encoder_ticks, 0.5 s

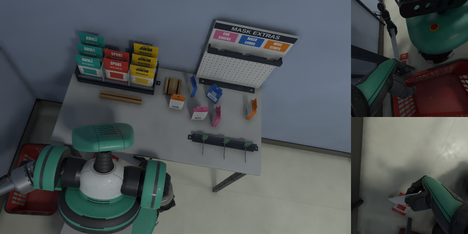R joints 21 14 -29 66 35 -30 115, 433 -74 186, 38 81 -45, -5 -47 -88, 0, tips 15 41 123, 21 55 124, 4 55 124, -13 54 122, -27 54 109. L joints -50 55 21 119 75 -35 -79, 214 370 358, -7 25 -97, -31 91 26, 31, tips 15 -24 125, 21 -70 125, 4 -69 125, -12 -69 121, -28 -72 110. Torso joints 11. Base. Camera -65 -170 2043, 41 -7 -91, 12 -98 13
2290,2204,1713,2797,2441,1712,3361,0,15,41,123,21,55,124,4,55,124,-13,54,122,-27,54,109,1480,2672,2289,3398,2904,1655,1154,31,15,-24,125,21,-70,125,4,-69,125,-12,-69,121,-28,-72,110,11,0,0,2048

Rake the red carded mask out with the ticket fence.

2289,2176,1718,2797,2400,1705,3382,0,19,68,109,19,37,116,4,50,122,-13,51,121,-27,54,109,1480,2672,2289,3398,2904,1655,1154,31,15,-24,125,21,-70,125,4,-70,125,-12,-69,121,-28,-72,110,11,0,0,2048
